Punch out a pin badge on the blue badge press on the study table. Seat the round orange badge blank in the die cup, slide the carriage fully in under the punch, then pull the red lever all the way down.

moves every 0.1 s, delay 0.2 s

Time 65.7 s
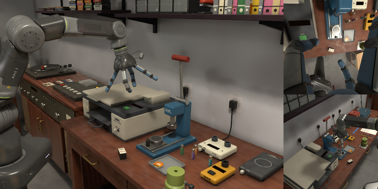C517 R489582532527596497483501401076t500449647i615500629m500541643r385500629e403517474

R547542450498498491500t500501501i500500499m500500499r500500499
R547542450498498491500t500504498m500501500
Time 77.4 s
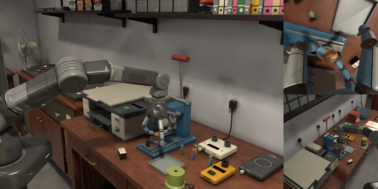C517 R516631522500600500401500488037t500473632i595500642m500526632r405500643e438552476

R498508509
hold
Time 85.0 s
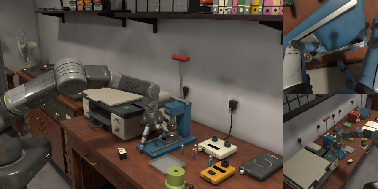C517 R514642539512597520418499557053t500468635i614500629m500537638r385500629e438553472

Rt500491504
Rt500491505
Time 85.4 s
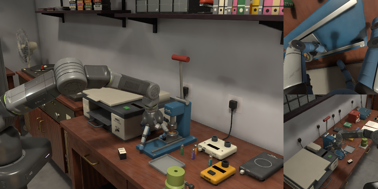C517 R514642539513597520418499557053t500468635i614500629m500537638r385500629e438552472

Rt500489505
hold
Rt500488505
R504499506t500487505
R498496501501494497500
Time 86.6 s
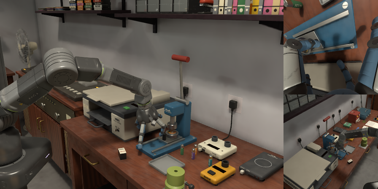C517 R508635534521595521411510545067t500454641i614500629m500537638r385500629e431542465

R514428491496480482500t500503499
R516427492496480482500
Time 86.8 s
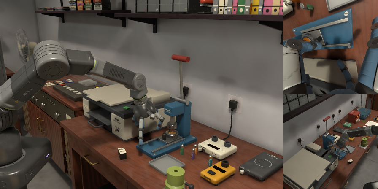C517 R508626531528594522409519536060t500460638i614500629m500537638r385500629e425536461

R517426492496480482500
R518426492496480481500
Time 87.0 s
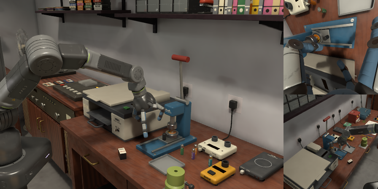C517 R510616530534591523408528525057t500463637i614500629m500537638r385500629e421532459

R518425493496481481500
R519426493496481481500t500501500
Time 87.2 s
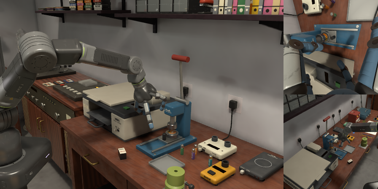C517 R512605529540588525409537515057t500463637i614500629m500537638r385500629e417529457

R520428496496481481500
R521431498496480481500
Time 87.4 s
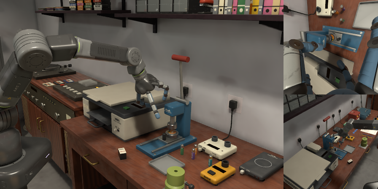C517 R515593528546584528412546505057t500463637i614500629m500537638r385500629e415528455

R524433503496480481500
R528434508496481482500
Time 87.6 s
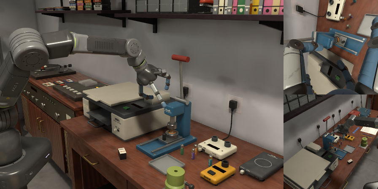C517 R517585527550581530415553498057t500464637i614500629m500537638r385500629e413527453

R532435515496481482500
R536438521496481482500
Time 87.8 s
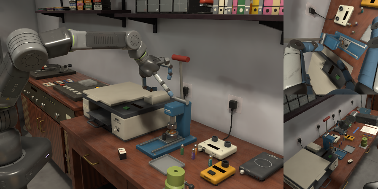C517 R522572527555576535423562486056t500464637i614500629m500537638r385500629e413527452

R537445525497481482500
R537455526497482483500
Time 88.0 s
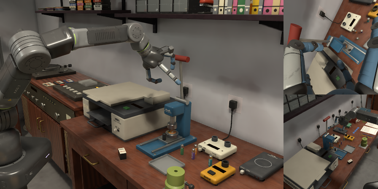C517 R526562529558571539431569478056t500464637i614500629m500537638r385500629e416529452

R537476527498487487500
R537497528
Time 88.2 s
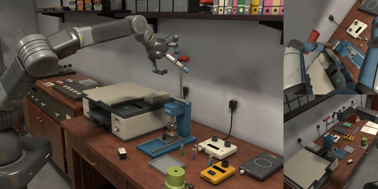C517 R532553533560567544440574470056t500464637i614500629m500537638r385500629e420533455

R536517527
R532528525
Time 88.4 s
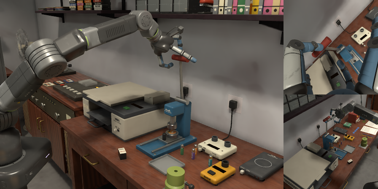C517 R537547537561562549449578464056t500464637i614500629m500537638r385500629e425536460

R523537517
R512541509
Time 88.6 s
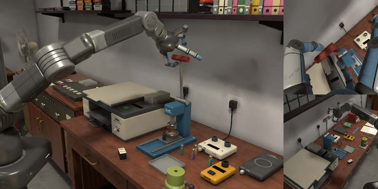C517 R542548542562561550452579462056t500464637i614500629m500537638r385500629e430540465

R496543496
R481542486499500500500
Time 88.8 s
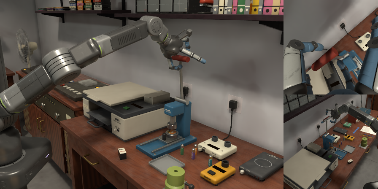C517 R547553545562561550452579462056t500464637i614500629m500537638r385500629e433544470

R466537474499500502500
R455532467498500503500
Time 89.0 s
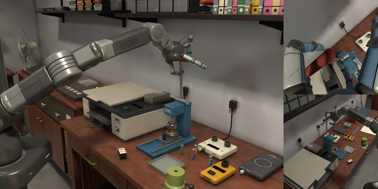C517 R548559546562561550453580462056t500464637i614500629m500537638r385500629e434545468

R450531462498500504500
R449533462497500504500e457475455
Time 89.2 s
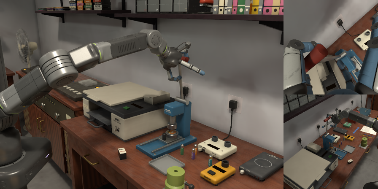C517 R544565543562561550453579462057t500464638i614500629m500537638r385500629e431543460

R451538464497500504500
R454543466497499504500
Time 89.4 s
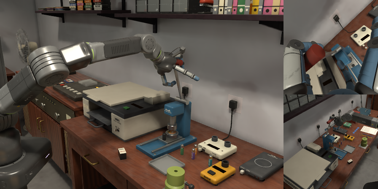C517 R537569537561562549451578461057t500464638i614500629m500537638r385500629e426539452

R458548468497499504500t500500499
R462552471498499504500
